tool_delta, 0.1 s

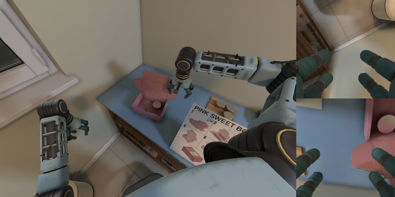R 170 446 414, 13 98 16, -89 5 45, 67, tips 19 -41 131, 19 42 131, -19 41 131, -19 -41 131. L -359 569 236, -2 100 0, -91 -1 -41, 37, tips 19 27 131, 19 -27 131, -19 -26 131, -19 27 131. Base. Head -26 50. Camera 673, 0 77 64, 100 0 0

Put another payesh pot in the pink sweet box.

R473429509497500506499t500500500i500500500m500500500r500500500 L500500500500500500501t500500500i500500500r500500500 B500500500
